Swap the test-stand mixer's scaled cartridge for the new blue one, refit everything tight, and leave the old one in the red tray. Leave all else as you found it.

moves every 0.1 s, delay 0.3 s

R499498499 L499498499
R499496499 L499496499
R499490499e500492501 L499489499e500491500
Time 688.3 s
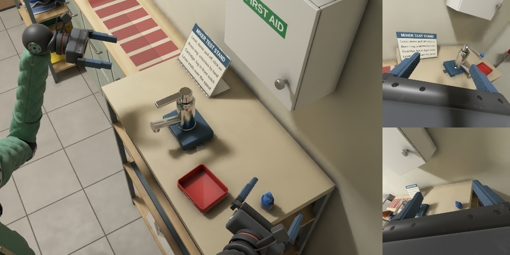C552 R546701360550526583577531444110e505785238 L442715489597523498499495400110e340816474

R499481498e499484501 L499481498e500483499
R499473498e500477502 L499473498e500476501
R498472498e502476503 L498471498e501474504
R499472499e502476503 L499472499e501474504
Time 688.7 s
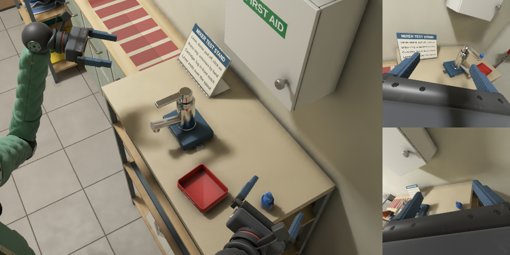C552 R546699360550526583577531444110e505784238 L442712489597523498499495400110e340815475

R499476499e500478502 L499476499e501477501
R499479499e499481501 L499478499e500479500
R499480498e498481500 L499478499e500480498
R499486498e496486499 L499485498e499486494
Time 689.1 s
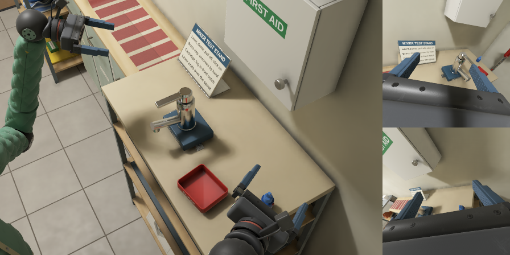C552 R546688360550526583577531444110e505773238 L442701489597523498499495400110e340804476

hold
hold
hold
hold
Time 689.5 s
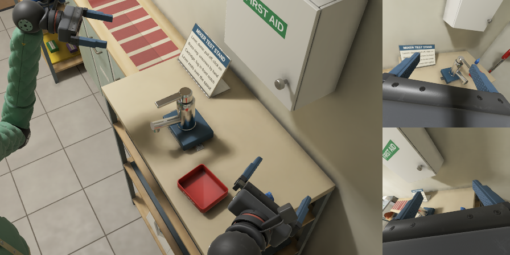C552 R546681360550526583577531444110e505765238 L442694489597523498499495400110e340796475

hold
B499502500
B495509500
B488520500
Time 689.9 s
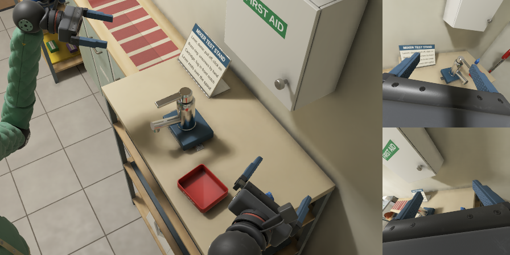C552 R546682360550526583577531444110e504765238 L442695489597523498499495400110e340796474

B481531500
B474541500
B471547499
B469550499
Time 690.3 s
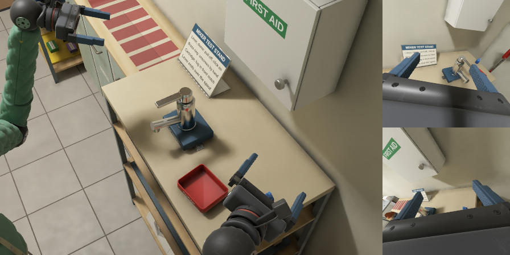C552 R542682364549526583577531444110e502765241 L438694492597523498500495400110e336796477

B468552500
B470549500
R501499497 B474543500
B479534500
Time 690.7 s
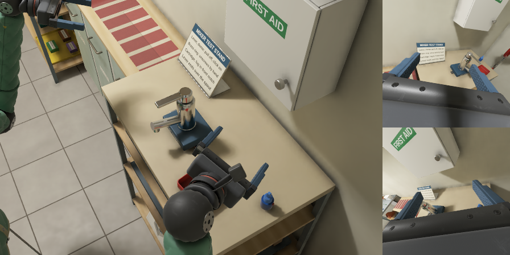C552 R525681381550526583577531444110e486765256 L421695510597523498499495400110e321796493

B485524501
B492512501
hold
hold
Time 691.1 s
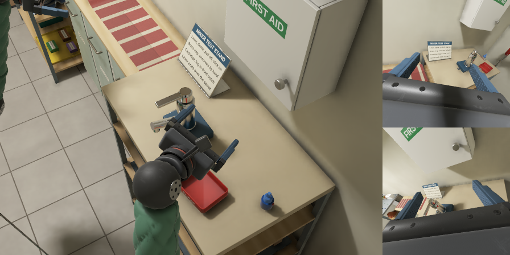C552 R512681395550526583577531444110e471765271 L408695524597523498499495400110e307796508

hold
hold
hold
hold
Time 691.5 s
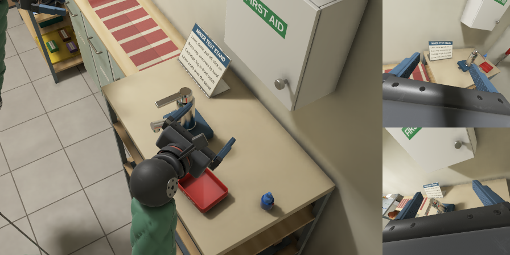C552 R511682396550526583577531444110e469765273 L407694524597523498499495400110e304796511

hold
hold
hold
L500498498
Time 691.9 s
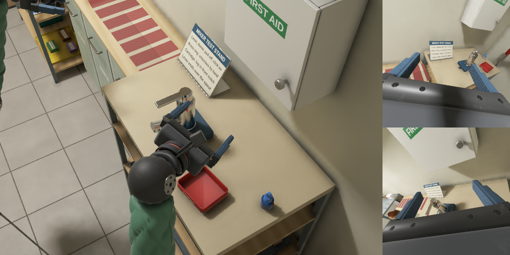C552 R510681397550526583577531444110e469765274 L406695525597523498499495400110e304796510

L502497496500502499500
L505495493501503498500
L508494489502505497500
L510492486502506496500
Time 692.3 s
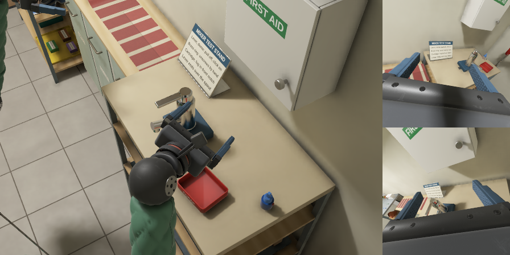C552 R510682397550526583577531444110e469765274 L407694525597523498499495400110e304796511

L512490483502507495500e507498504
L514489480502508495500e508497505
R498498499 L516487477503510494500e511497505
L517486474503511493500e514497505
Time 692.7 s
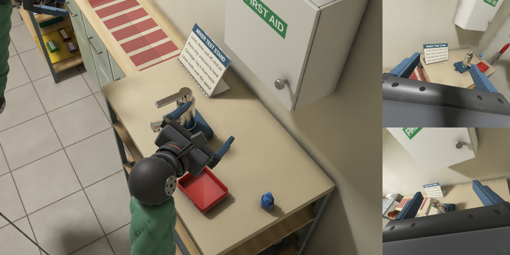C552 R510682397550526583577531444110e469765274 L411692521598518491492497400110e307796511

L518484470502512492500e516498505
L519482467502513490500e517498506
L518480465502513489500e518497506
L517480463502514489500e519496506
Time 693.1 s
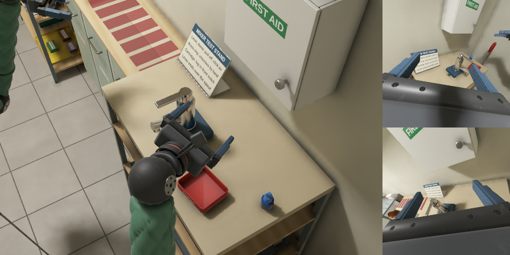C552 R510681397550526583577531444110e469765274 L418688511597511478477503403110e311795513

L517478461501515488500e522495507
L516478460500515488500e523495507
L515476458499515487500e524494507
L514475458499515487500e524492507
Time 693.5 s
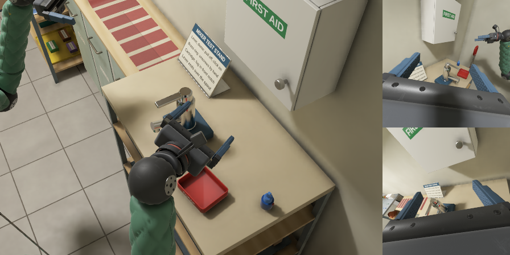C552 R510681397550526583577531444110e469765274 L427680497591497459460510409110e318793516

L513474456497515486500e525492507
L511475458496514487500e525492507
L510475460495513487500e527491507
L510474460494513487500e528489507
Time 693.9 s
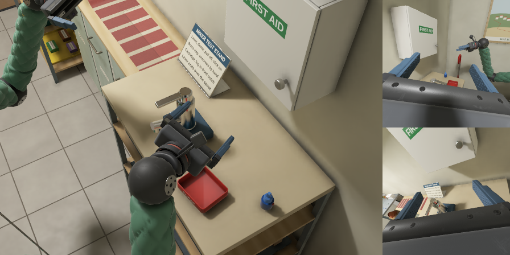C552 R510681397550526583577531444110e469765274 L434671480578481441444518419110e327790520

L510475461492512488500e528489506
L511477464491510490500e528488506
L512479465490509492500e528487506
L514481467489508493500e528486506
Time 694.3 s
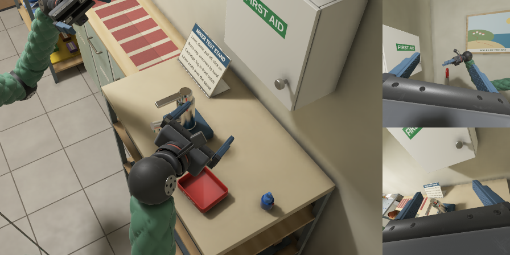C552 R510682397550526583577531444110e469765274 L439661464561463430433524429110e337785524

L517483469489506495500e528485505
L520485472488504498500e529485505
L521486475488502500500e528484505
L522488477488501502500e528482505
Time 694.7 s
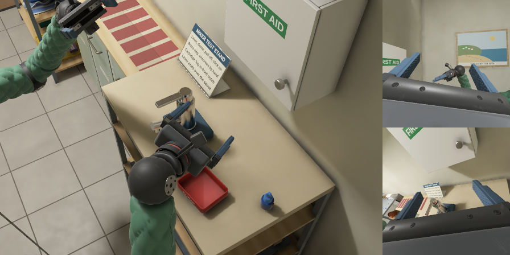C552 R510681397550526583577531444110e469765274 L445653450547446430427522435110e347779528

L522488480488501505500e526481504
L522489482489501507500
L522490484490499508500
L523493485490498510500e525479504
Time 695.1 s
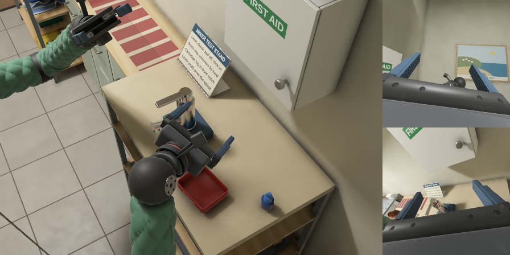C552 R510682397550526583577531444110e469765274 L455648440545435439425509434110e358770531

L524495485491498511500e525480502
L525499485492498513500e524479502
L525501486494497513500e521475504
L525507486495496515500e519475504
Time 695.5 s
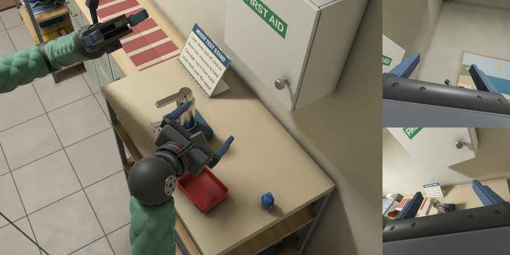C552 R510682397550526583577531444110e469765274 L465645434554433450426490434110e368760534

L525510487497495516500e518474503
L525514487498494516500e517473504
L524517488499494517500e516472504
L522519489500494517500
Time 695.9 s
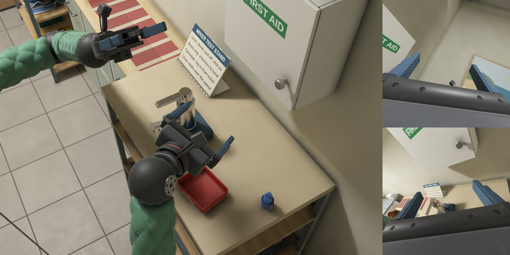C552 R510681397550526583577531444110e469765274 L477647429569440459433469432110e377750536

L519521491502493518500
L516522493502493518500
L513522494503493517500e511472503
L510523495503493517500e510471503
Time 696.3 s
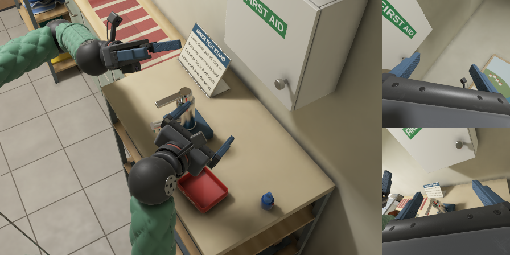C552 R510682397550526583577531444110e469765274 L487655425584458466449454428110e383739538

L508523497504493517500e509470502
L505523499505493517500e507473503
L503523501505493517500e507473501
L501523503505492516500e506475502
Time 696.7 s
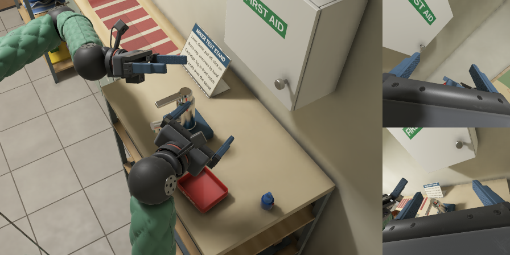C552 R510681397550526583577531444110e469765274 L493665424595481475469446422110e388727539

L499523504506492516500e506475501
L497523506507492516500e505476501
L495521508507493515500e503476500
L493521509507492514500e502478502
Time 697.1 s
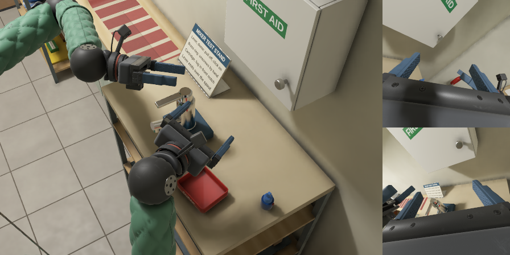C552 R510681397550526583577531444110e469765274 L494676425599505485490447416110e390715540

L491520510507492514500e502478501
Re499502502 L490518511508493514500e502480500
L489516512508493513500e502481500
Re499502501 L488516512507493512500e501482499
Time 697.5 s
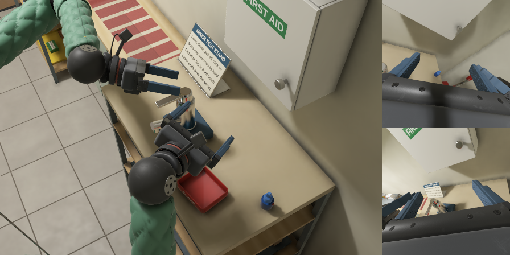C552 R510682397550526583577531444110e469765274 L492685429596526497510455411110e391704541

L487514512507493512500e501482499
L487512512507493512500e502485499
L487509512507494511500e501486499
L487508512507495510500e499486500
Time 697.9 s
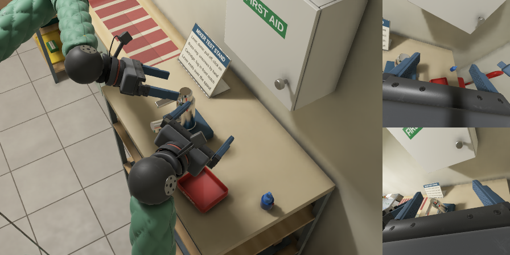C552 R510681397550526583577531444110e469765274 L488693435590543510526468409110e390695541

L486507512506495509500e498487500
L487506511506495508500e500490499
L487505510505495508500e501492498
L489504509505495507500e501491499
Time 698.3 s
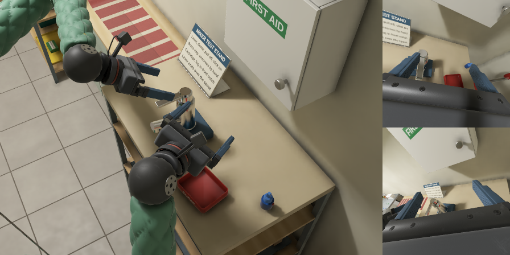C552 R510681397550526583577531444110e469765274 L483697440581555522537481409110e390688541

L490503508504496506500e500492499
L491502506504497505500e500494500
L491501505503497505500e501495499
L493500504503498504500e501498500
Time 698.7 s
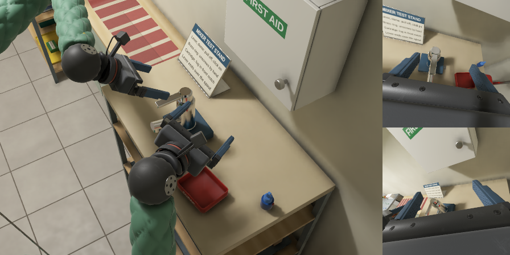C552 R510681397550526583577531444110e469765274 L478700445573561531545492411110e389683541

L494499503502498503500e501499500
L495500502e500501500
L497499501501499501500e501500500
hold
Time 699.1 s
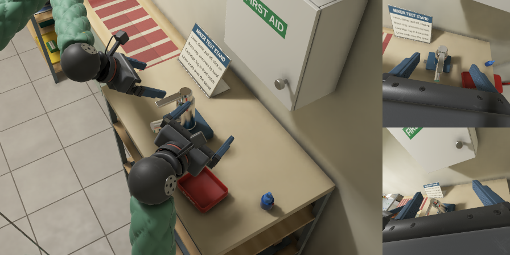C552 R510681397550526583577531444110e469765274 L475701447568564536548498412110e388680541

hold
hold
hold
hold
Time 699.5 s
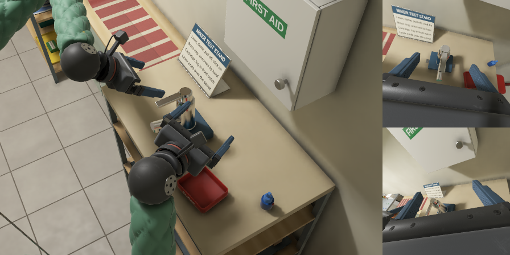C552 R510681397550526583577531444110e469765274 L474701448567564538549500413110e388679541

hold
L498497497
hold
L498497498
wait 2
L500500499
L506508502
L514518506500499500460
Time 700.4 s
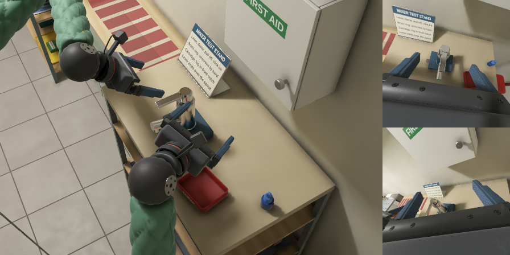C552 R510681397550526583577531444110e469765274 L474701448567564538549500413110e388679541

L522528511500499500460
L526533513500499500460
L526534514501499500474
L525531513
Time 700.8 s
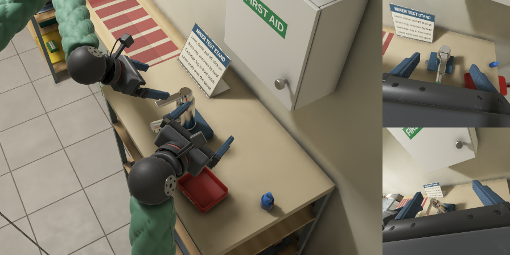C552 R510681397550526583577531444110e469765274 L478706450566565538550500413102e388681542

L523526512
L522522512
L517516509e502508500
L514513507500500499500e502506500
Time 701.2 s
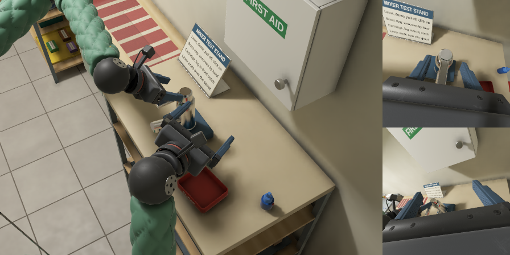C552 R510682397550526583577531444110e469765274 L489720456565565539551501414065e388689542

L511510506
L510509505
L506504502
hold
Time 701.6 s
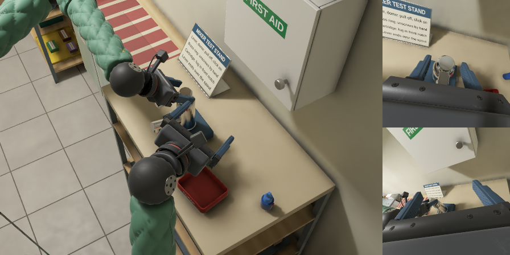C552 R510682397550526583577531444110e469765274 L496728461566564539551500414065e388692542

L499498499
hold
hold
hold
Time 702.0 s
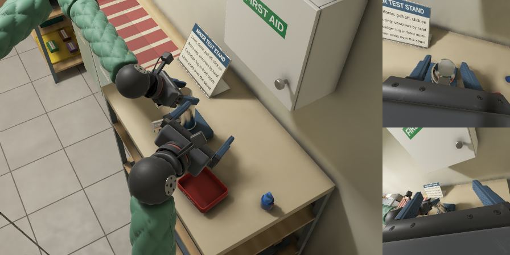C552 R510682397550526583577531444110e469765274 L499730462566564539551500414065e389694542

L499499499500500500460
L499499499500500500460
L499498498500500500460
L499498499500500500460
hold
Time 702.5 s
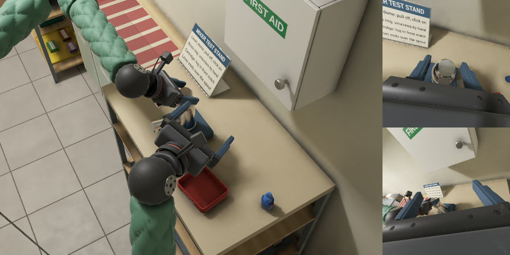C552 R510681397550526583577531444110e469765274 L499730462566564539551500414059e388694542

hold
L499495499
L499490499
L499484499
L499479498
L499482498
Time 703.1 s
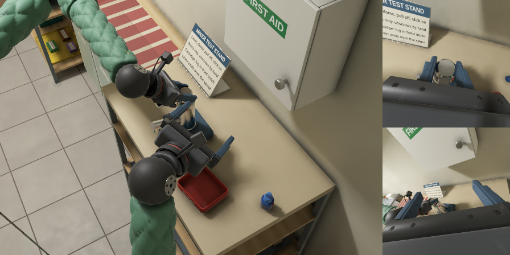C552 R510682397550526583577531444110e469765274 L499730462566564539551500414040e388694542

L499483499
L499487499
hold
hold
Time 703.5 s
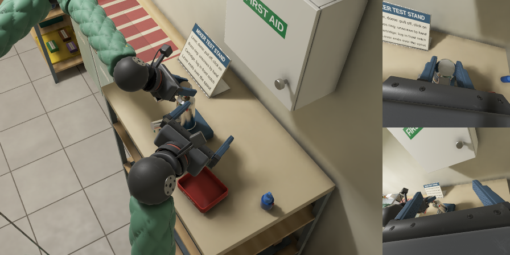C552 R510681397550526583577531444110e469765274 L499723462566564539551500414040e388691542

hold
L491491506500499500500
L482487515500498500500
L473495524500497499500
L469509528501497499500
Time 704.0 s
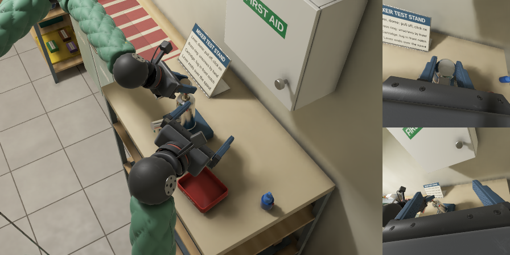C552 R510682397550526583577531444110e469765274 L499721462566564539551500414040e388690542

L471524527501497500500e466510514
L474534524501497500500
L476538521501497500500
L476538520500497499500
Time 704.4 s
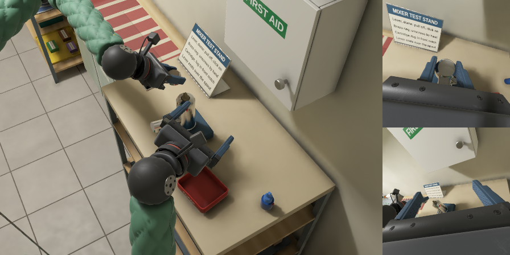C552 R510681397550526583577531444110e469765274 L489720471565563542554500416040e376691548

L475539521500497499500
L475539522
L476538521501498500500
L477538521501497500500e476509504
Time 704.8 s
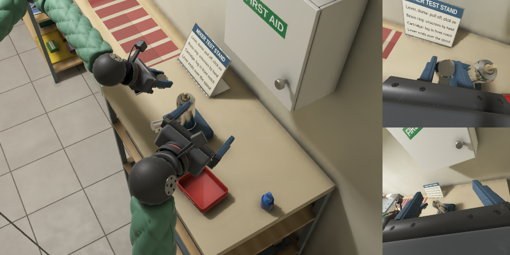C552 R510681397550526583577531444110e470765274 L479736481564563545557500418040e362697552

L481536517
L486532511500498500500
L492528505
L497522501
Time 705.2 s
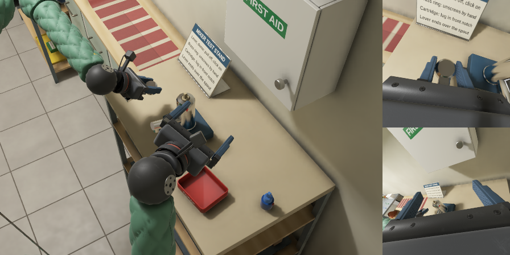C552 R510681397550526583577531444110e469765274 L469753490563562548560500420040e349703555

L499516499
L499511499
L499505499
L499501498500500500524
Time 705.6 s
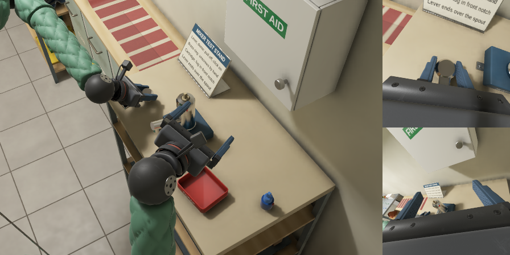C552 R510682397550526583577531444110e469765274 L465765494562562549562500421040e345706555

hold
hold
hold
hold
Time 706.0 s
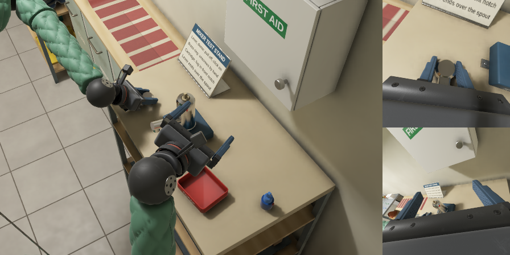C552 R510681397550526583577531444110e469765274 L465769494562562549562500421040e345707555

hold
L492491494
L484484488
L479478484
L477476482
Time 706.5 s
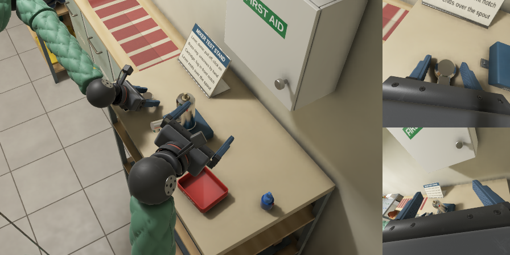C552 R510682397550526583577531444110e469765274 L465769493562562549562500421064e346707555

L480478484
L484483487
L490490493
hold
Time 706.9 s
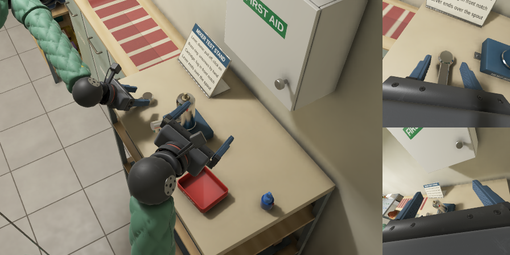C552 R510681397550526583577531444110e469765274 L457760487562562548562500421064e343706555

hold
hold
hold
Re503489486
Re505476471 Le504498500
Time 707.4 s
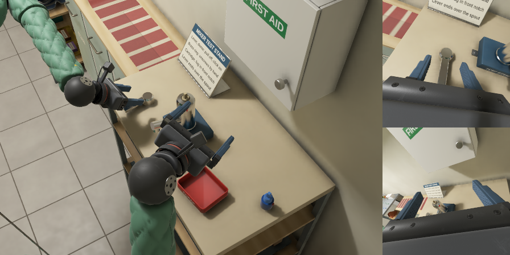C552 R510682397550526583577531444110e469765274 L453757485562562549562500421064e342705555

Re506468464
Re504469466
Re504467468
Re503466470
